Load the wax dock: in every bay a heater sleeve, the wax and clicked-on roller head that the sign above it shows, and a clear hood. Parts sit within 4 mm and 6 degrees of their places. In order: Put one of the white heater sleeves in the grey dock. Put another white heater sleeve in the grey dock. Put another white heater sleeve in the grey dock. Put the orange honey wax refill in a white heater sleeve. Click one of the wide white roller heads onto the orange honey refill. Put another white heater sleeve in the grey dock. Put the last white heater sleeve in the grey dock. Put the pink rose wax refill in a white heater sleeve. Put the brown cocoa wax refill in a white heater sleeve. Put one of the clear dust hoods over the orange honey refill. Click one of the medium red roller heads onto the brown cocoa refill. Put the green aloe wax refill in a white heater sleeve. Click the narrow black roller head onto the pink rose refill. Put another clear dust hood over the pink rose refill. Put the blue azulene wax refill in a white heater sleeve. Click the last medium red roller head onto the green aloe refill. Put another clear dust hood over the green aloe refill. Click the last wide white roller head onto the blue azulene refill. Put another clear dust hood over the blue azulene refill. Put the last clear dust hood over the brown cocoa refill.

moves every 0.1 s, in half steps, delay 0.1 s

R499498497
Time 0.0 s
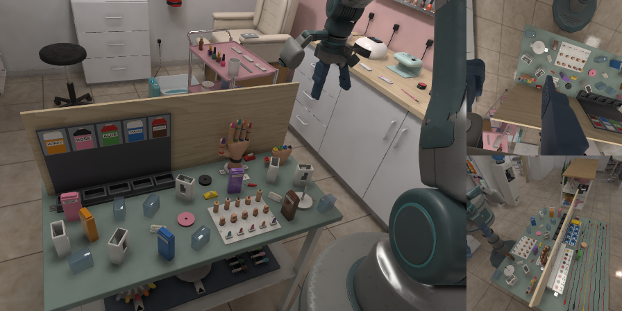C539 R577612465500600500409500459090e581502381

E504510
E515535
E528565
E537585
E537584
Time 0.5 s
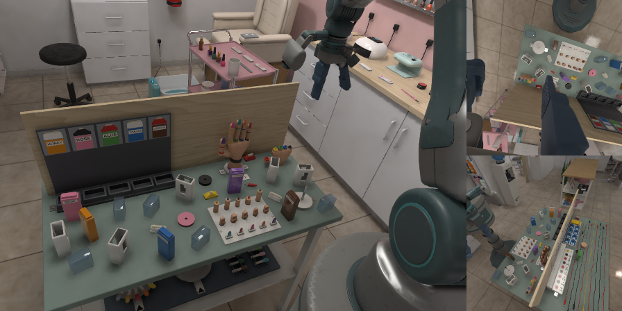C539 R577612465500600500409500459090e581502381

E527561
hold
hold
hold
hold
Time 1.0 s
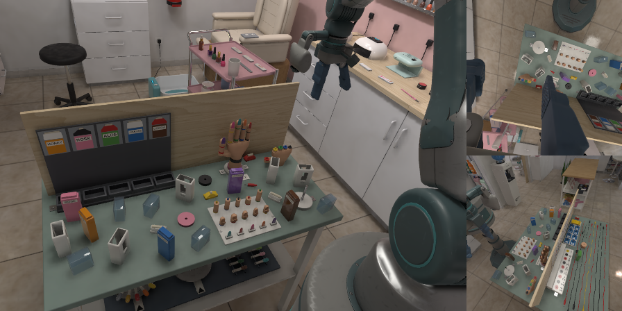C539 R577612465500600500409500459090e581502381

hold
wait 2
B504504505
B512511517
B522521531
B530531544
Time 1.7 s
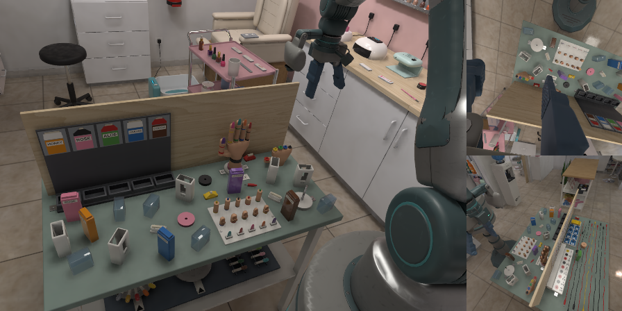C539 R569612466499600501410500456090e577502382

B537539554
R497496494 B542544562
B545546566
B544547566
B542544562
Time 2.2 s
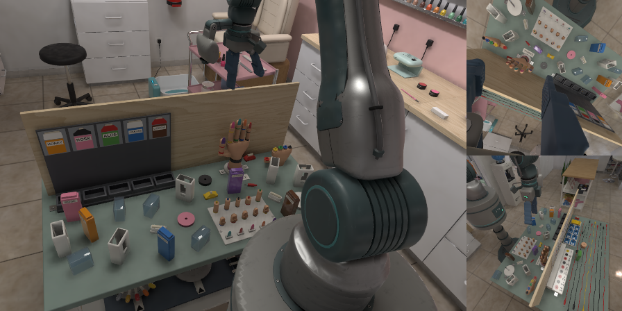C539 R507612467500600500421500438090e537502386

B538539555
B531532546
B523524534
B513513519
hold
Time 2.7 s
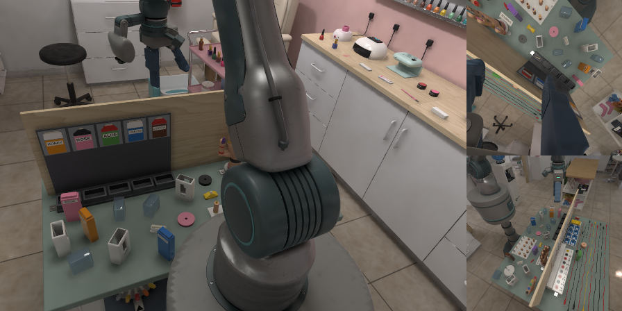C539 R459612458500600500433501426090e499501383

hold
hold
hold
hold
hold
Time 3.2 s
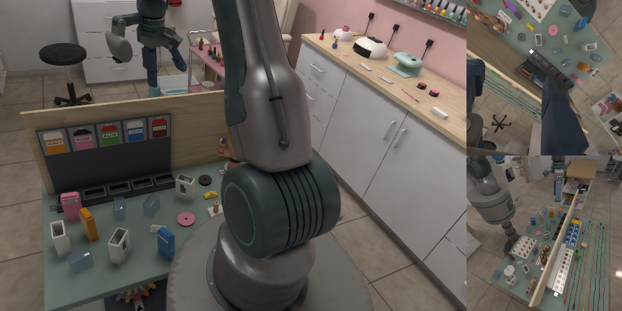C539 R459612458500600500433500426090e497502383

hold
hold
R485508484500512500483
R469522469500528500500
R453542454500542500500
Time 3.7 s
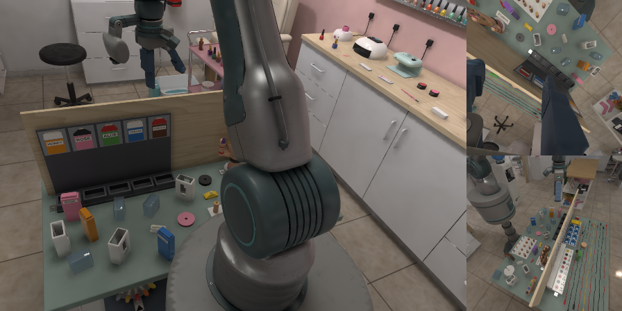C539 R457613457500600500429500430084e496502383

R445558444500550500500
R440568441502554501500
R440570441502556501500
R440570441502556501500
R441570442502556501500
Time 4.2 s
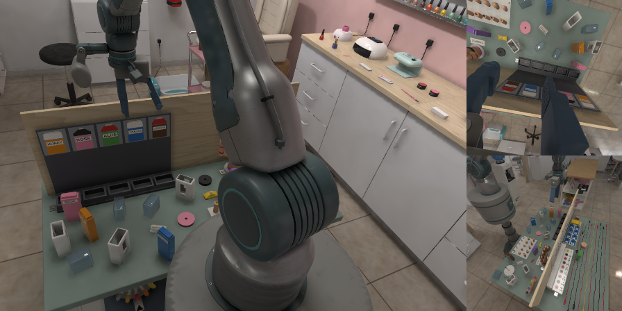C539 R442630443500600501405500470073e487505382

R441570441502556501500
R442570442502556500500
R441570441502556500500
R441570441502556502500
R441570442502554502500
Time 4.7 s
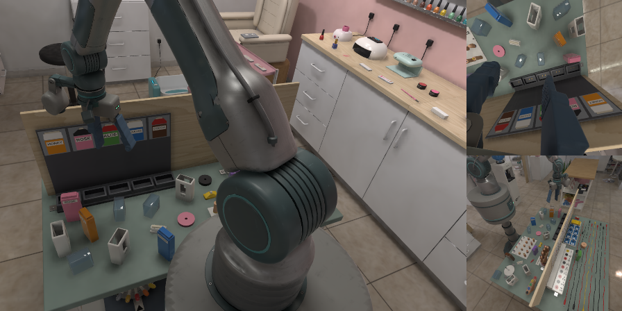C539 R426649428501600502402501520073e473514381

R442570443502554501500
R443572444502556499500
R443572446502556499500
R442572444501554502500
R444572444501554502500
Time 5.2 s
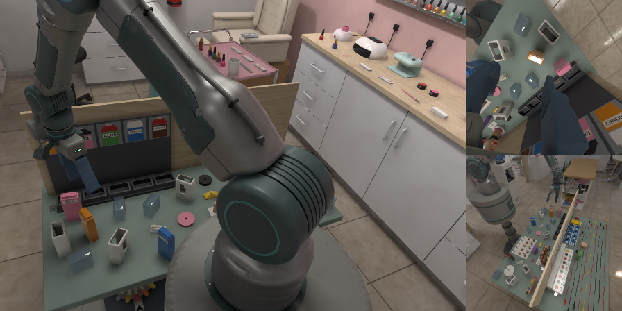C539 R410669414503600502424501565073e457527378

R448574447501550501500
R454572455502544501500
R470562470500530503500
R486548484499516502500
R498526495
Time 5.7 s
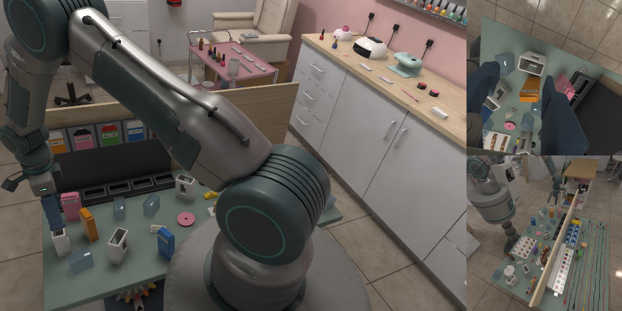C539 R398688403503600502453500588073e444544374

hold
hold
hold
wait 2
R504496502
R504494500
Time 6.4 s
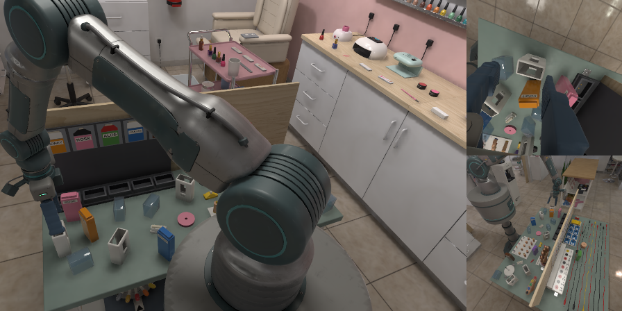C539 R398690403503600501454500589073e443547374

hold
hold
hold
R496520498502500501500
R492544498
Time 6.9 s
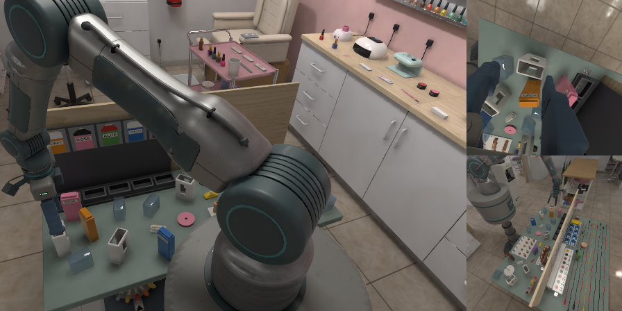C539 R398690403503600501454500589073e443546374

R495554497
R498546499
R504530497
R506518497500500500482
R505506496
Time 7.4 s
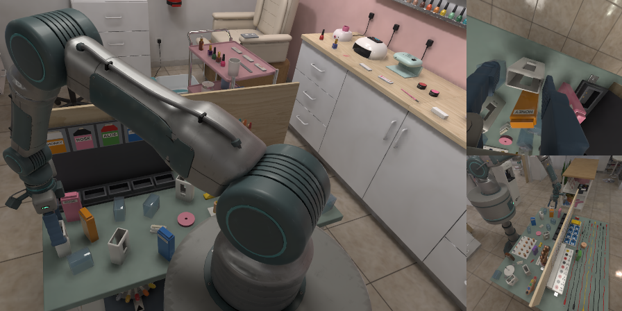C539 R397701402503600502454500589073e440556375

hold
hold
hold
hold
R503498499500500500493
R503498499500500500504
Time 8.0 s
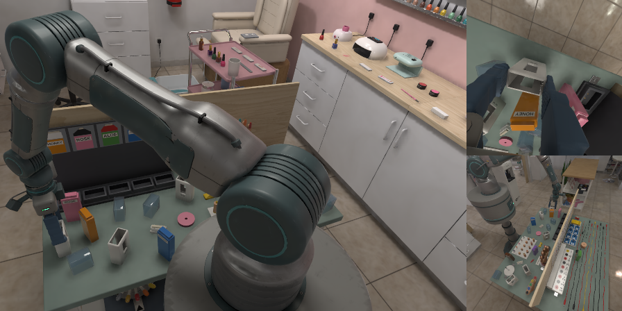C539 R397702402503600502454500589060e440557375

hold
hold
R503466499
R501436503500494500500
R488412514500474500500
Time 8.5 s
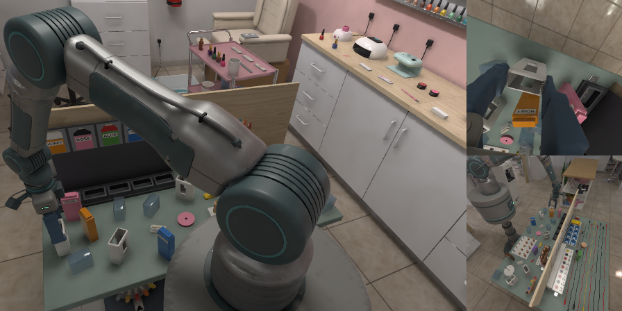C539 R397698402503600502453499588060e440555374

R479410525500456500500
R471412536500444500500
R471420538498440499500
R471430539500438500500
R474438543500438500500
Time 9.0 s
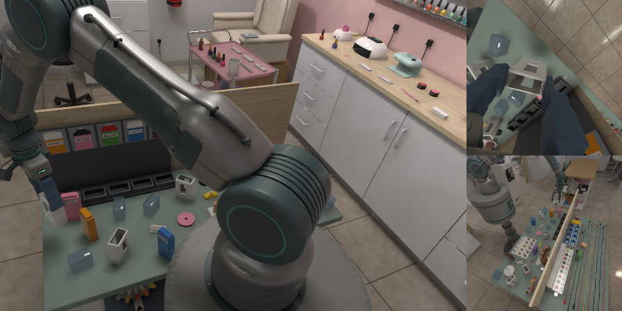C539 R390677409503600503420500560060e444543374

R477450549500438500500
R479462556498438501500
R482480560500438500500
R484496562500438500500
R489520556500436502500
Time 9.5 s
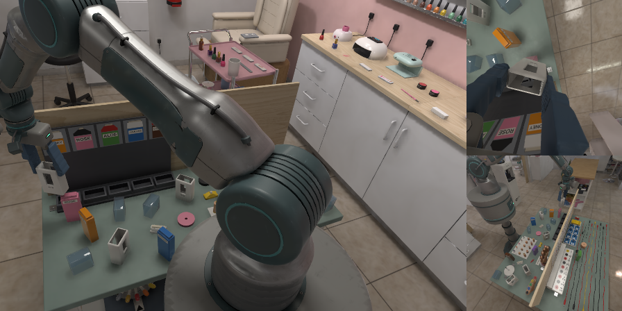C539 R384668424501600504400501507060e447544378

R495546548500438502500
R500574536502448500500
R501590525502460500500
R500582513502474501500
R502560505
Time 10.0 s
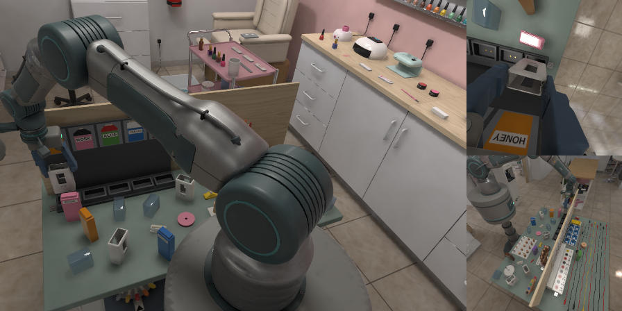C539 R382685434499600504408501462060e445561385

R502528501
R503506499499500502500
hold
hold
hold
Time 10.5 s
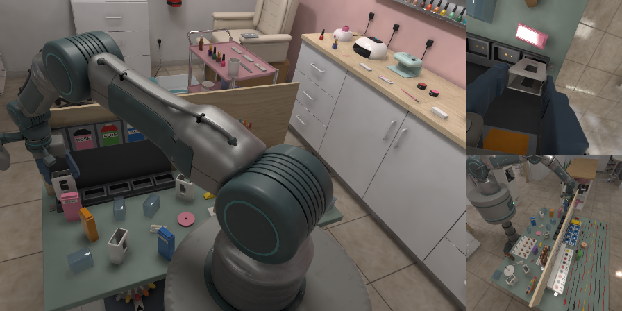C539 R382691434498600504409500459060e445568386

hold
hold
R502496496
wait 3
R504506500
R506516501500498500500
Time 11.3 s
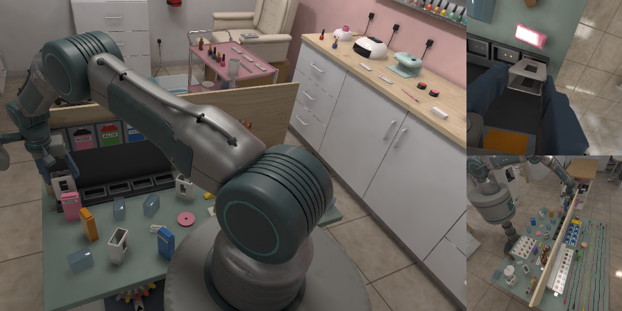C539 R382691434498600504409500459060e445568386

R505520498
R503518499
R503520499
R503522499
R503518499
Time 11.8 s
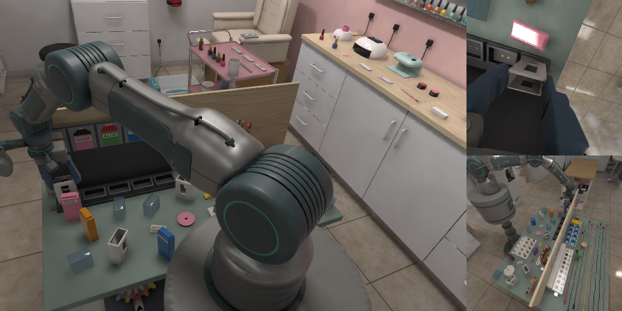C539 R383697434498600504409500459060e445573386

R503510499
hold
hold
R503500497500500500510
R503500499500500500506
hold
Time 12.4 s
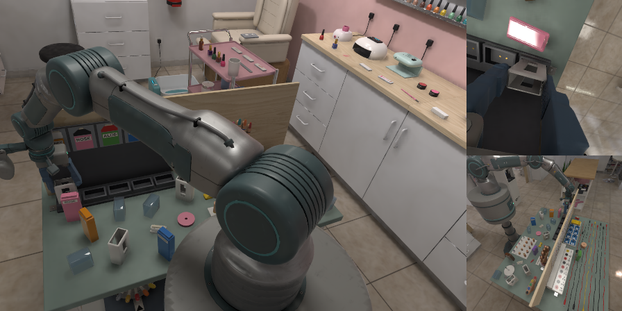C539 R383699434498600504409500459060e444575386

hold
R503482497
R502454496
R513434501
R537432506500502500500
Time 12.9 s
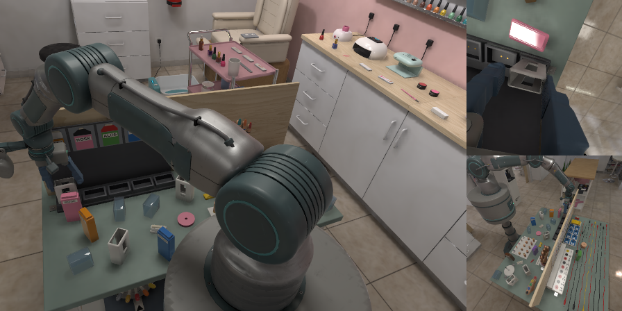C539 R382696434498600504409500459066e445572386

R569446514500504500500
R591464521500506500500
R607482525499506497500
R611490526499506497500
R610494526500506500500
